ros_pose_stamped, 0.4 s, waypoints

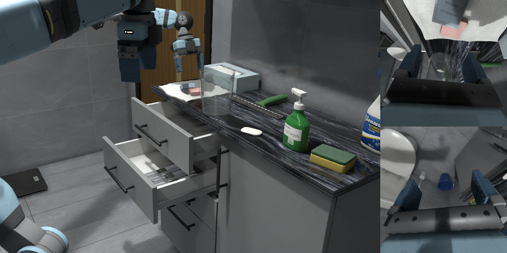R 584 80 1116, 0 0 -100, 0 100 0, 94. L 549 721 955, 22 -27 -94, 82 57 3, 76. Camera 866 -672 1331, -20 89 -40, 97 22 1
right_pose: {position: {x: 0.5844, y: 0.0800, z: 1.1162}, orientation: {x: 0.001, y: 1.000, z: 0.000, w: 0.000}}
right_gripper: {position: 0.0940}
left_pose: {position: {x: 0.5491, y: 0.7208, z: 0.9545}, orientation: {x: 0.461, y: 0.870, z: -0.068, w: 0.164}}
left_gripper: {position: 0.0759}

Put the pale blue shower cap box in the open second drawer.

right_pose: {position: {x: 0.5845, y: 0.0801, z: 1.1161}, orientation: {x: 0.001, y: 1.000, z: 0.000, w: 0.000}}
left_pose: {position: {x: 0.5244, y: 0.7674, z: 0.9500}, orientation: {x: 0.530, y: 0.848, z: 0.000, w: 0.000}}
